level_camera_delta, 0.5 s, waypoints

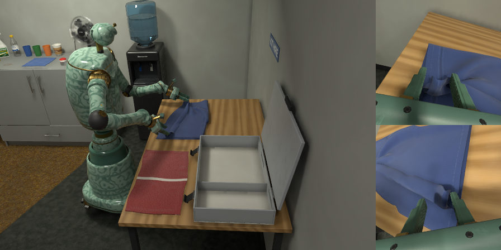R -175 946 1524, 56 70 44, 31 32 -90, 44. L -47 940 1929, 90 43 -7, -7 -1 -100, 44. Base. Camera 997, -2 52 86, 100 5 0

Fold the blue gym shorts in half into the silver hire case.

R466430484489497517500 L451436521503500535500 B500500500
